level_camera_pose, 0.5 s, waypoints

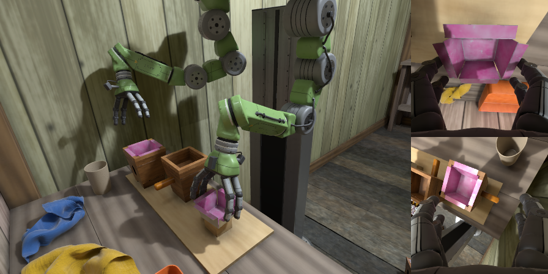R -317 301 905, 10 90 -42, -84 30 46, 126, tips 18 -74 147, 18 74 147, -18 74 147, -18 -74 147. L -14 439 537, -27 93 -25, 69 0 -73, 117, tips 19 68 147, 18 -66 147, -18 -64 147, -18 64 147. Base. Camera 542, -3 41 91, 100 8 0
R421575476510590458416530546126t500500500i500500500m500500500r500500500 L497610384473593475569500427117t500500500i500500500m500500500r500500500 B500500500

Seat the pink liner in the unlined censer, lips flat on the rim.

L495593387472593475567500426112t500498500i500502500m500501500r500499500
